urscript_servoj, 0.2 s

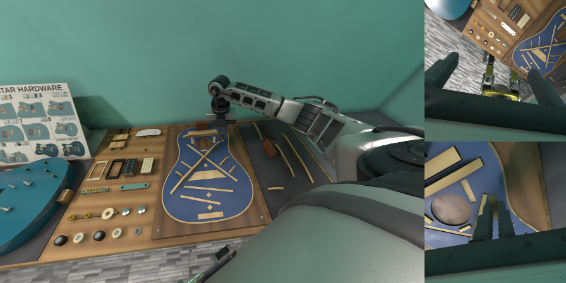R joints 55 48 -56 88 -113 102 69, 461 -304 72, -10 -5 -99, -58 -81 11, 10. L joints 148 15 -132 58 146 -105 30, 458 159 497, 0 0 -100, 0 -100 0, 110. Torso joints 420. Base. Head -31 46. Camera 109 -41 492, 59 -35 -72, -51 -86 0
servoj([0.9570, 0.8325, -0.9723, 1.5433, -1.9647, 1.7855, 1.1983]) # right
rq_move(232) # right
servoj([2.5863, 0.2592, -2.3051, 1.0190, 2.5487, -1.8403, 0.5172]) # left
rq_move(0) # left
set_torso([0.420])
set_base([0.000, 0.000, 0.0000])
set_head([-0.5390, 0.8097])

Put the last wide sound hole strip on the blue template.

servoj([1.0096, 0.7094, -1.0163, 1.3646, -2.0171, 1.7611, 1.0989]) # right
rq_move(255) # right
set_base([0.000, 0.000, -0.0001])
set_head([-0.5372, 0.8077])
